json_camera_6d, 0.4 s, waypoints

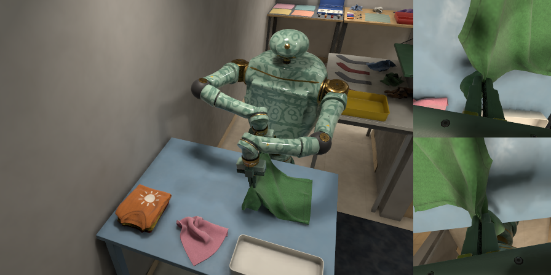R 265 61 1438, 20 73 65, -92 -9 38, 3. L 193 195 1267, 15 82 56, 93 8 -37, 4. Base. Camera 1072, -2 -80 -60
{"right": {"position": [0.265, 0.061, 1.438], "rotation": [-0.339, 0.675, -0.655, -0.920, -0.093, 0.380], "gripper": 0.003}, "left": {"position": [0.193, 0.195, 1.267], "rotation": [0.348, -0.569, 0.745, 0.926, 0.085, -0.367], "gripper": 0.004}, "base": [0.000, 0.000, 0.000]}

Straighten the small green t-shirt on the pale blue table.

{"right": {"position": [0.260, 0.060, 1.440], "rotation": [-0.338, 0.676, -0.655, -0.919, -0.088, 0.383], "gripper": 0.000}, "left": {"position": [0.188, 0.193, 1.269], "rotation": [0.349, -0.568, 0.746, 0.925, 0.081, -0.371], "gripper": 0.006}, "base": [0.007, -0.039, -0.001]}
